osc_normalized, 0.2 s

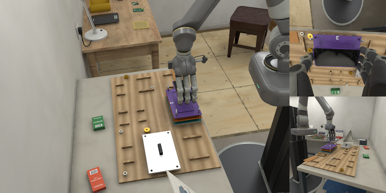R 463 15 143, 0 1 -100, -15 99 1, 136, tips 0 -83 175, 30 74 178, 0 76 178, -30 74 178. Base. Camera 560 1025 966, 6 -76 -65, -100 -2 -7

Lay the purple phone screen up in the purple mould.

[0.000, -0.001, -0.028, 0.007, 0.006, 0.003, -0.59, 0.000, 0.000, 0.000, 0.000, 0.000, 0.000, 0.000, 0.000, 0.000, 0.000, 0.000, 0.000, 0.000, 0.000, 0.000]
